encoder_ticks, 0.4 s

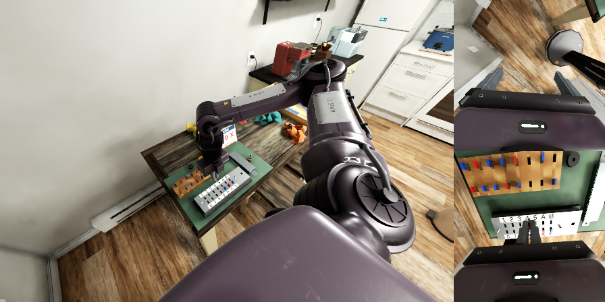R joints 103 58 -117 116 -72 -1 147, 413 -256 110, 0 0 -100, -2 -100 0, 4. L joints 155 38 -143 102 -76 44 89, 468 275 367, 0 0 -100, -74 -67 0, 110. Torso joints 841. Base. Head -42 48. Camera 114 -53 660, 50 -45 -74, -67 -75 0
3219,2711,716,3366,1224,2035,3718,4,3806,2477,417,3213,1181,2548,3057,110,841,0,0,2048,1572,2593

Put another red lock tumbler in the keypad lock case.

3178,2746,705,3447,1243,1968,3757,0,3803,2475,416,3210,1182,2548,3056,110,841,0,0,2048,1573,2593
